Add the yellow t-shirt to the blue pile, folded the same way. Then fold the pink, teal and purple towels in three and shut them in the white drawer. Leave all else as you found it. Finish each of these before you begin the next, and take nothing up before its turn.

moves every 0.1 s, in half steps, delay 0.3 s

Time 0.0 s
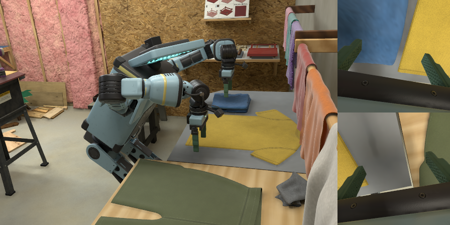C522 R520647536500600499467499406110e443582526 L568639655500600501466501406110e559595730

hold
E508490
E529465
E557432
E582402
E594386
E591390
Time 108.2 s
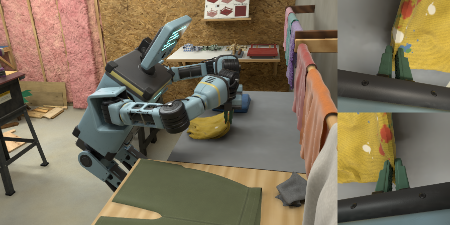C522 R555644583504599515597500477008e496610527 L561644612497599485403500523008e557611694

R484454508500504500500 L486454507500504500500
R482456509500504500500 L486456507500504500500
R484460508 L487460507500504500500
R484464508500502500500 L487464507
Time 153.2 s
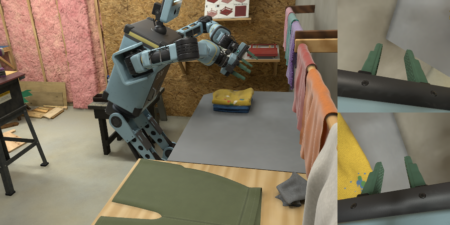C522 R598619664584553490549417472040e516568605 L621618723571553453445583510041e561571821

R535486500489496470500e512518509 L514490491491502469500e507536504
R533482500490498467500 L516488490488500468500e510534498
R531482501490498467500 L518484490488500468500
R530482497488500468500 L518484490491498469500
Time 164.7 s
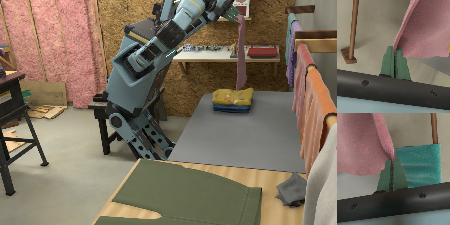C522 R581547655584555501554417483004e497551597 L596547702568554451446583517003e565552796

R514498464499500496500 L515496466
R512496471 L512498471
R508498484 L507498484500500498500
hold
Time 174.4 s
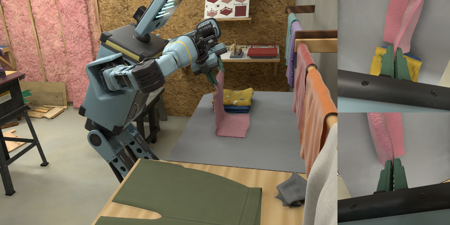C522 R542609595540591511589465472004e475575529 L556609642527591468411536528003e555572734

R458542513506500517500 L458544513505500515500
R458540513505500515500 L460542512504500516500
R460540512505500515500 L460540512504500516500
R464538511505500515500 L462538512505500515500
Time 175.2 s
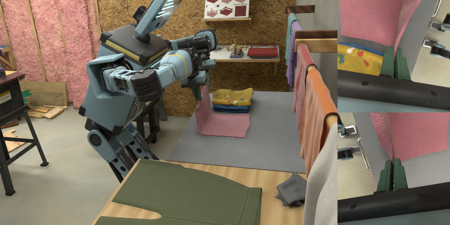C522 R523628601518597518595488470004e474582526 L537628647504597475405511530003e556581735

R473528508504500511500 L473528508502500512500
R475524507503500509500 L475524507503500509500
R479520506503500509500 L479522506503500508500
R486512503 L487514505502500506500
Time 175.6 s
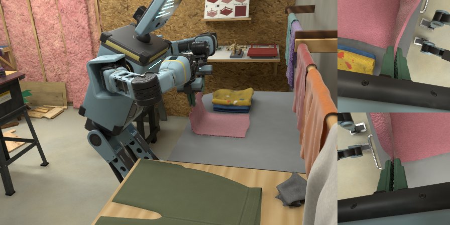C522 R517633603510597520595496470004e473586526 L532633649497597477405504530003e556585736

hold
hold
hold
hold
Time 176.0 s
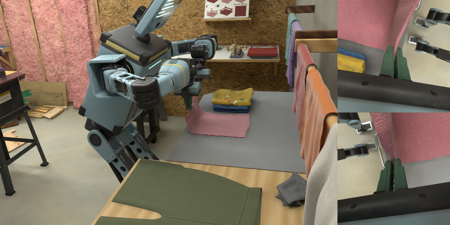C522 R514636604507597522595500470004e473587525 L529636650493597479405500530003e556587736

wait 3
R512504498501500504500e506494504 L509502495501500504500
R521508494501500510500 L520506491503500509500
R528512490503500514500 L528512490505500513500
R532514489505500513500 L533516490503500514500e501510496
R534518488505500515500 L534518488503500514500
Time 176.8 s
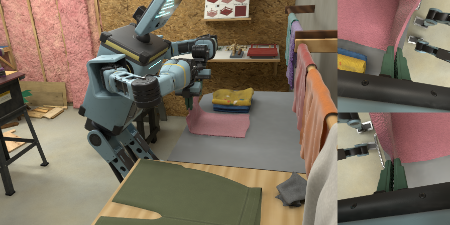C522 R516637603504597522595503470004e474587526 L531637649490597480405497530003e556588735

R534522488504500516500 L536520487504500516500
R536526489504500518500 L536526489506500517500
R536530489506500517500 L536530489506500517500
R534534488506500517500 L535536490506500517500
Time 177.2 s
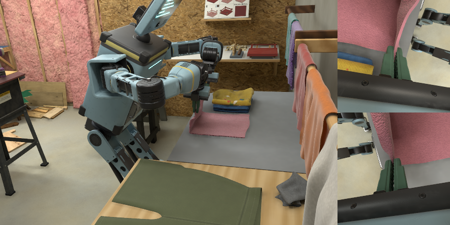C522 R525641600491596526594516470004e478590528 L539641646478596483406484530003e557591733

R530538489506500517500 L531538491506500517500
R527538492504500516500 L527538492505500515500
R525538493503500514500 L525538493504500516500
R521534494505500513500 L521536493503500514500
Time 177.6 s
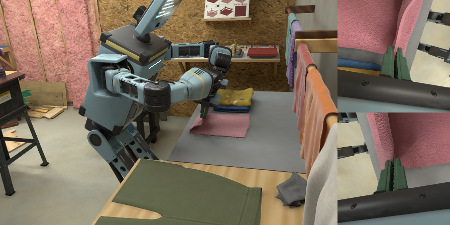C522 R531648598480593530592529472004e483595532 L546648644467593487409472529003e557596729

R517534494505502513500 L517536494504500511500
R513530495501502510500e516512515 L513530495503500509500e501512480
R509526497501500508500e514508514 L510526499503500508500
R506514498 L506514498501500504500
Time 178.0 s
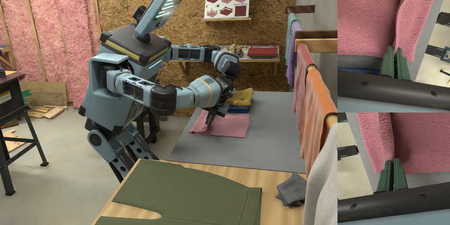C522 R536656597471590533588539472004e488600537 L550656643457590490412462528003e557602724

R502506499501500502500
hold
hold
R500498500499500498510 L503498501499500498510
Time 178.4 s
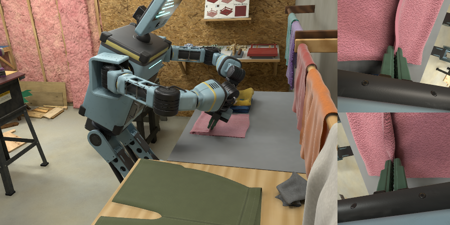C522 R537660596468589533586542473004e490601539 L552659642454588491414458528003e557603722

R502498499499500496508 L503498501499500496509
R501498497500500494500 L502498499499500496500
R501498497500500494506 L502500499498500494507
R502498499498500494500 L502500499500500494500
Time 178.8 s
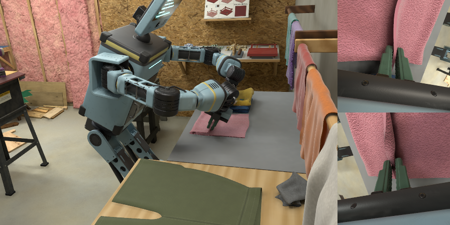C522 R537659596469589533587541472014e490601538 L552659642456589490413460528012e557603722

R504500501497500492511 L502500499499498492504
R508502497497500486500 L508502497496498489500
R513502495496500482500 L514502497495500485500
R523502492493500481500 L523504494493502481500
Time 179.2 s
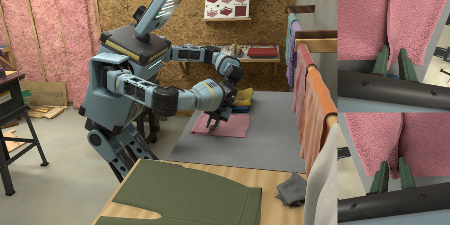C522 R538659596475591532589535472023e488601537 L552659642461591489410465528023e557602723

R533504490493500479503 L533504490494500477503
R535502490494500479500 L536502489494500479500
R535498490494500479500 L535498490493500481500
R535494490493500481500e502488499 L535494490493500481500
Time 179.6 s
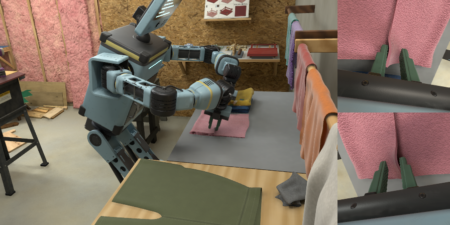C522 R542660594487595528593522471026e487600536 L557660641473595485407478529026e557601725

R538490488494500483505e505488502 L536488489493500481505
R543482485497500486500e508486506 L545480488495500487500
R550474480499500490503 L553474487497500491503
R553472477497500492500 L557474488499500492500
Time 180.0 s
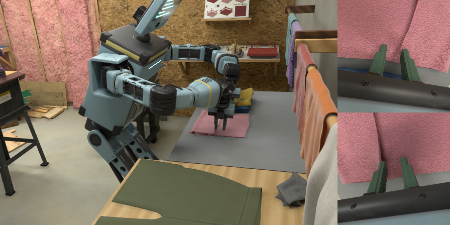C522 R550659592500597523595507470031e487598536 L565659639487597481405493530031e558599725

R555476476498500494500 L559476487500500494500
R551486482499500496500 L551486488499500496500e502488476
R541500485 L543502489
R535512490 L536512489
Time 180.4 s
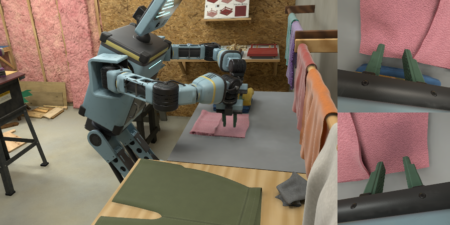C522 R561653587506597522595501470034e491596539 L577653636492598479405499530034e558597721

R530518489500500500503 L531518491500500500503
R527522492 L524522491
R521522494 L520522495
R511514496 L511514496
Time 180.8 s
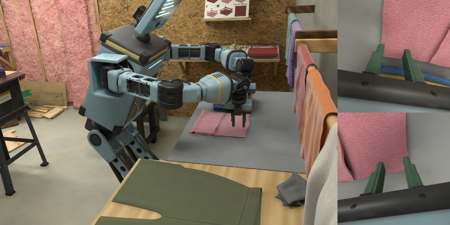C522 R570655584506597522595501470037e495597544 L586656633492597479405499530037e558597716

R504504499
L500500500
hold
hold
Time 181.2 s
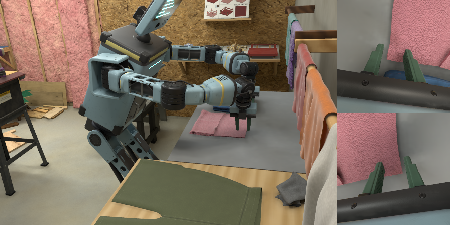C522 R572658584506597522595501470037e497598546 L588658632493597479405499530037e558599713

hold
R500506500 L500508500
R498520501 L496520501
R498528501 L494528502
R498528501 L496528501
R498522501 L499522503
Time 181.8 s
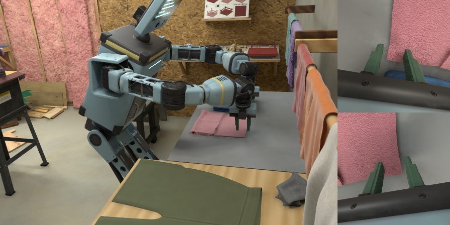C522 R572660584507597522595500470037e497599546 L587660633493597479405499530037e558600714

R500514500 L498514501
R500508500
R500510500
hold
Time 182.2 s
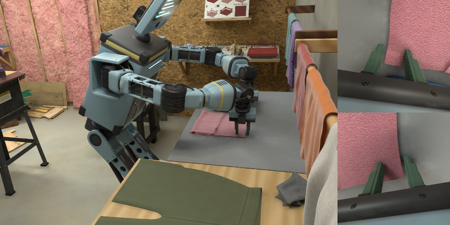C522 R572664584507597522595500470037e497602546 L587664633493597478405500530037e558602714

hold
R498508501499500498494 L498508501502500499494
R496508501 L496508501
R496506499500500500494 L496508501500500500493
L496508501
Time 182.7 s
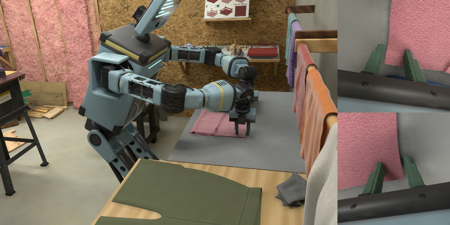C522 R572664584507597522595500470031e497602546 L587664633493597479405500530031e558602714

R496508501498500501495 L497508503500500500496
R494508502 L494508502
R494506502500500500494 L494508502500500500494
R494508502 L494506502
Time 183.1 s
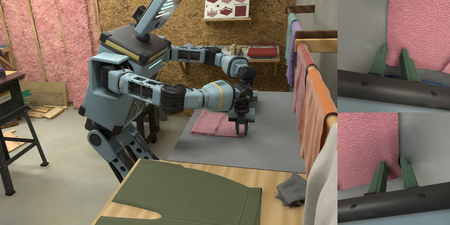C522 R571664584507597521595500470020e496602546 L586664633493597478405500530020e558602715

R494508500500500500496 L497508503500500500496
R492508501 L494508502
R494508502501500502497 L494508502502500499497
R494508502 L495508504
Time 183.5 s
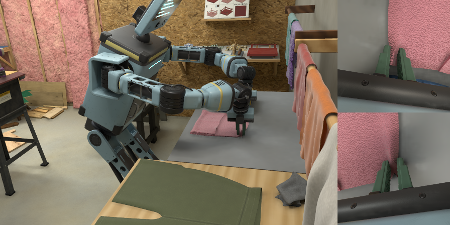C522 R570664585507597522595499470010e495602545 L585664633493597478405500530011e558602716

R494508500 L497508503
R494508500 L495506504501500502500
R494508500 L495508504501500502495
hold
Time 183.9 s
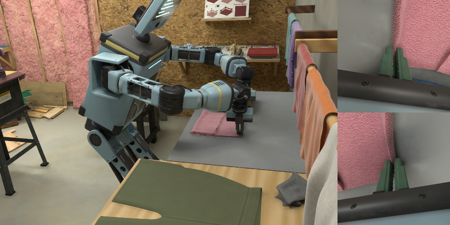C522 R569664585507597522595500470006e495602544 L584664634494597478405500530006e558602716

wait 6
L498506501
hold
hold
hold
R494498500497500499500 L496496501501500497500
R490486501 L492486503
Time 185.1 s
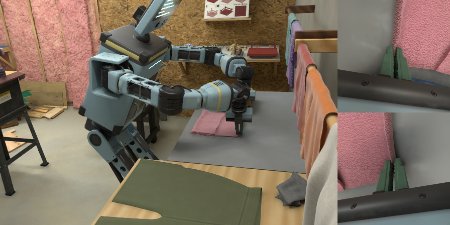C522 R569664585507597522595500470006e494602544 L584663634493597478405500530004e558602717

R489474504497498497500 L491474503499498496500
R489468504498498494500 L489468504498498494500
R485466505498498494500 L485466505497500492500
R480464505498498494500 L481464507499500492500
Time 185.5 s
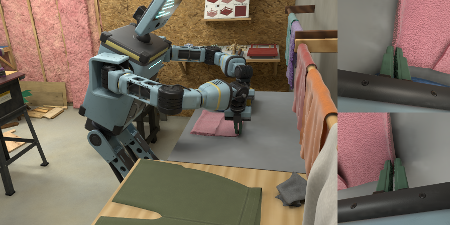C522 R567661585509597521595498470006e493600542 L582661634495597478404502530004e558601718

R477462506497500492500 L477462506499500492500
R473462508497500492500 L473462508497500492500
R467466510497500492500 L469464509497500492500
R464470513497500491500 L465468510497500491500
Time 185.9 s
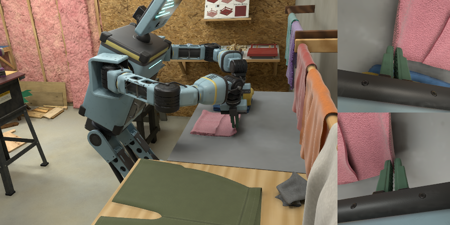C522 R563652587514597519595491471006e490597538 L577652636502597477405509529004e558597723

R460472512497500491500e472480476 L460472512497500491500e499478526
R456476514499500490500e473480478 L456476514497500491500
R452482515498500488500 L453482512498500488500
R450490516496500489500 L452490515498500488500
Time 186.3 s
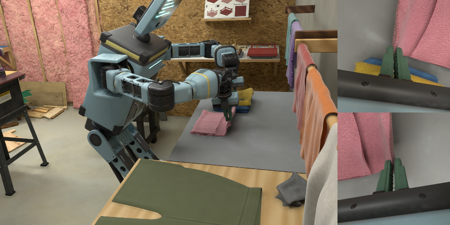C522 R556646589521596516595485471006e484593533 L571646638508596474405515529004e558593729

R450500516497500491500 L450500516496502489500
R450506516497500491500 L452506515496502489500
R454512514497500491500 L454514514496500489500
R456518514499500490500 L456518514499500490500
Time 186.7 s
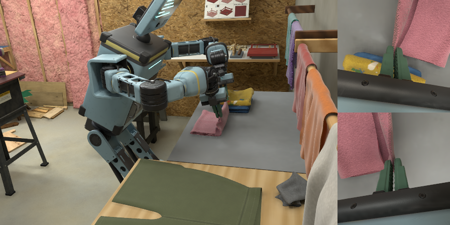C522 R545643592529595514593476472006e478592528 L560643641516595472407524529004e557591734

R459524510497500491500 L462522512499500490500
R465530508497500491500 L465528508497500491500
R471532508497500491500 L469532509497502491500
R476532509497500492500 L476534509497502491500e499516503
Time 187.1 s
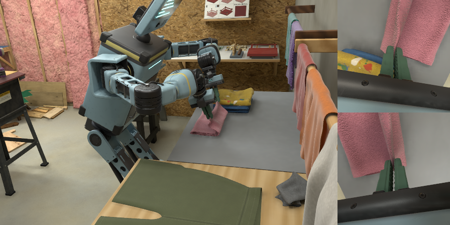C522 R535647595536592512591468472006e473594525 L551647644523592470410532528004e556593736

R479532507497500492500 L481534507499500492500
R483530506497500492500 L485530505499500492500
R486530503498500494500e492516496 L489528504497500492500
R490524501499500496500e495510498 L491526503498500494500
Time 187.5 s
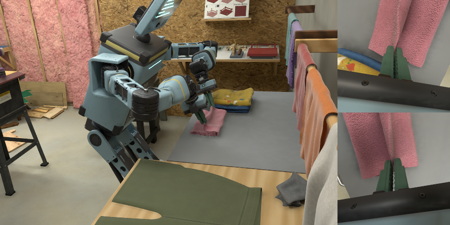C522 R529655597543590509588461473006e471599524 L545655646530590468412539528004e556597736

R494514502499500498500e497506499 L494516502
R498506501
hold
hold
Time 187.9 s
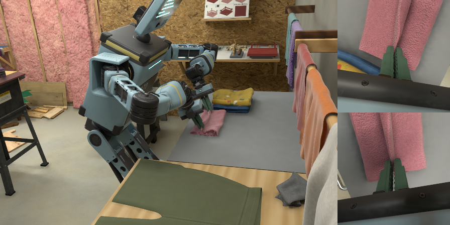C522 R528659598545589509587458473006e470602524 L543659646532589467413542527004e556601735

R500498500 L500498500501500502500
R502498499501500502504 L500496500501500504510
R502496499501500504500 L502496499501500504505
R500496500502500506504 L500498500501500504509
R500498500504500505500 L500498500502500506500
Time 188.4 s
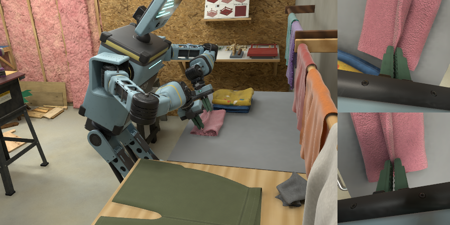C522 R528659598545589509587459473009e470601524 L543658646531589467413540528004e556600735

R500498500504500505506 L500496500500500506506
R498498501502502506500 L498496501500500506500
R499498503503500508504 L498498501503500508504
R496500501503500509500 L498500501503500509500
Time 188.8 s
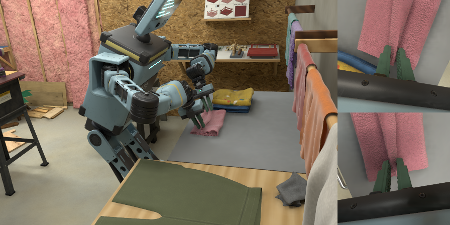C522 R528658598541590511589463472019e469601524 L543658646527591468411537528019e556600736

R494500500504500511500 L494502500501500510500
R489502504505500513500 L487504505502500512500
R483504506505500513500 L481504507505500515500
R477504508504500516500 L477504508506500517500
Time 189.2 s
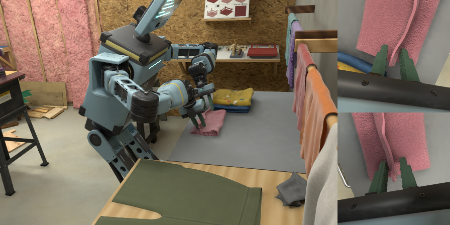C522 R527658598536592512590469471023e470600524 L543658647522593469409531529023e556599736

R473504508504500518503 L473502508506500517503
R471502508506500517500 L471502508506500517503
R469500509507500519500 L469500509505500520500
R469498509505500520500 L471498508505500520500
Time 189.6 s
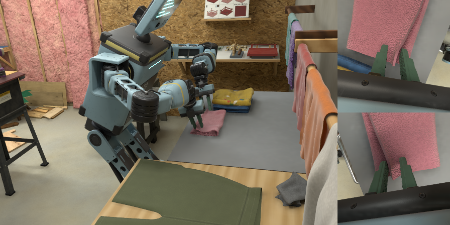C522 R522659600524596516594481470026e471600525 L538658648510596473406518529025e556599736

R476494509505500520500 L476494509507500519500
R485486505505500513500e505486502 L485486505505500513500
R496474501503500508504 L496476501503500508504e502480499
R506460498 L506460498
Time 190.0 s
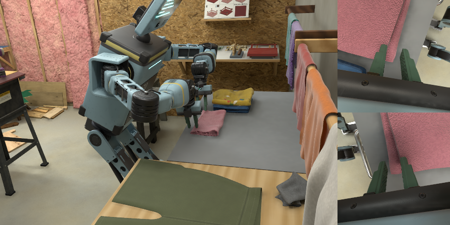C522 R517658601512597520595494470026e471599525 L532658650498597477405506530026e556600736

R513450495500500500500 L511450496500500500500
R519450493497500491500 L520448495495502491500
R526452491494500479503 L528452496491502480500
R534454488492502473500 L541454502490502472500
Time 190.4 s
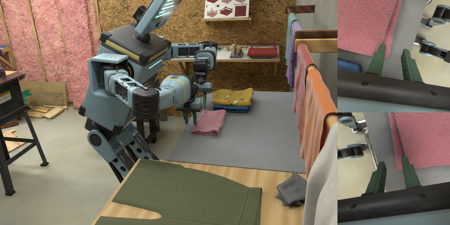C522 R516651602507597522595499470030e472594525 L532651650494598479405500530030e556595736

R541456485491502469500 L551454507489502470503
R550456484490500467500 L562456514489502470500
R555456482491500469500 L570458517489502470504
R558458479492502471500 L576458522489502470500e481482547
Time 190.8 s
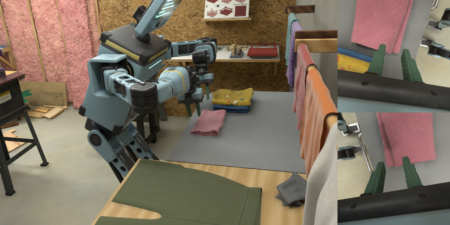C522 R523641599523596517594483469033e470590524 L539641650508596473406517531030e555589741

R560460478492502471503e497484499 L578458523488502472500e478484552
R560462478492500473500e500488500 L581462524489500474500
R560464478493500475500e500492500 L582464526491500476500
R558468479494502477500e503494501 L580466527492502477500
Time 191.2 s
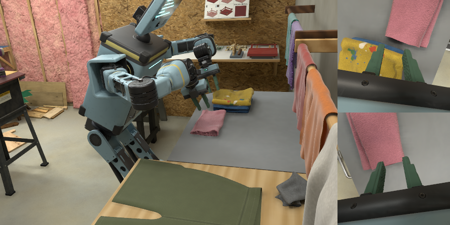C522 R535632595544589511587460471033e470587524 L554632654528589464413540530034e551586751

R556468480494500479500 L577468526492502477503
R552472479495500480500 L570472524493500481500
R545474482496502482500 L561474521494500483500
R526486489496502489500 L536486513
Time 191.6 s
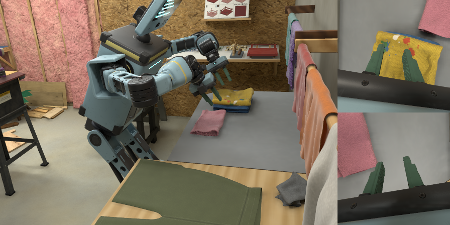C522 R549623590561579506577442473036e471585524 L574623660544579457423558527037e546586761

R509496497499500496500 L512496504
R502500499
R500500500
hold
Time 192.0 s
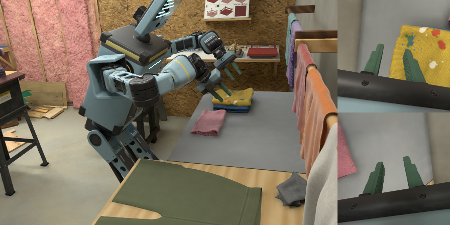C522 R555620587567574503572436474036e471585525 L582620663550574455428564526037e544586764

hold
L500502500
hold
L499502498
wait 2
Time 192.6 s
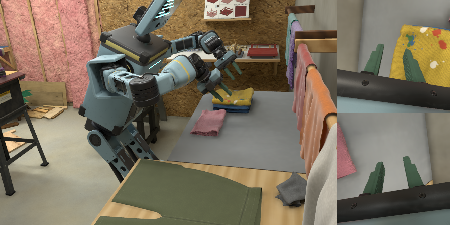C522 R555620587567574504572436474036e471585525 L582620663550574455428564526037e544586764

hold
R511498502497500492500 L508498497497500492500
R523496505495500485500 L516496492495500485500
R529494509494500483500 L524494489494500483500
R533492509493500481500 L526492489493500481500
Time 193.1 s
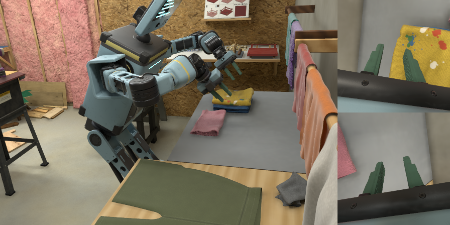C522 R556620587569572503571434475036e472586525 L583620662551573455429566525037e544586764

R535490509492500477500 L527490486492500477500
R538490510491500476500 L529490485491502476500
R539490509491500474500 L533488484491500474500
R542488510490500472500e519512510 L534488483490500472500
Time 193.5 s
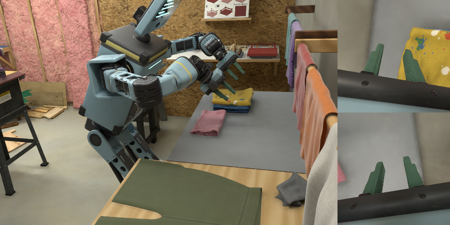C522 R562618589577564500562425478036e476588527 L587619660560564452438575522037e545589763

R544486510492500471500 L534486483489500470500
R544486510491500469500 L534486483489500470500
R543486508489500468500 L534486483489500470500
R543484508489500468500 L534484483489500468500e506524487
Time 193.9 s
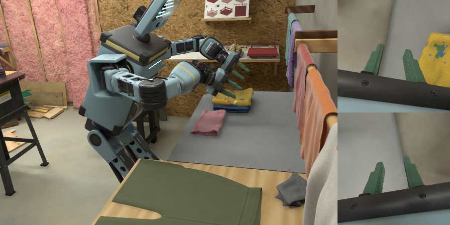C522 R571616591588547496546413484036e480591530 L594616656571547447454587516037e545593762

R545482507489500468500 L534482483488500466500e505526490
R543482508488500466500 L534482482488500466500
R543478506488498466500 L534480482488500466500
R540482505490498465500 L533482484490498465500
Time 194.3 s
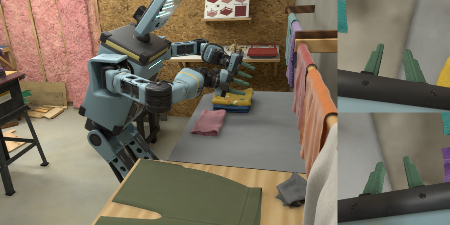C522 R582612593597522493522403492036e485597534 L603612652580522444479597507037e546599759

R539480503490500465500e518526521 L531480485490498465500
R537480504490500465500e518522521 L528480484488498466500
R538478506488498466500 L527480486488498466500
R536480504489498468500 L527480486490500467500
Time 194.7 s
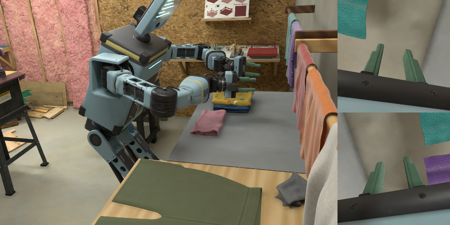C522 R591608594600496492496400501036e489603538 L610608648583496444504600499037e548607755

R533478503490498467500 L524480485490500467500e504528471
R530480502491498469500 L523480487489498470500
R529482503490498472500 L521482488489498470500
R526482501490500472500 L521482488490498472500
